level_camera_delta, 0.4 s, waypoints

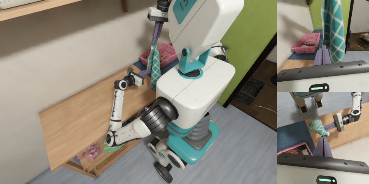R 61 359 696, -25 97 -4, -94 -25 -23, 2. L 20 567 689, 66 25 71, 73 0 -68, 2. Base. Camera 773, -7 75 66, 100 9 0

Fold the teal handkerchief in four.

R502514496489525500498 L459490456487505513498 B500500500
